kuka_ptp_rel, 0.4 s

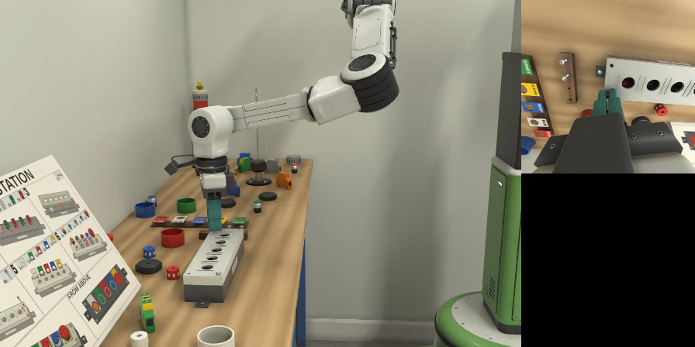R joints -92 66 112 107 120 78 -39, 682 303 65, 0 0 -100, -28 96 0, 8. Torso joints 540. Base. Camera 435 1451 459, 12 -97 -23, -99 -12 -3

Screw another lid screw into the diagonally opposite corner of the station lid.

PTP_REL {A1 2.57, A2 6.93, A3 5.53, A4 0.28, A5 -4.16, A6 -7.72, A7 42.04}
GRIP(0.0)
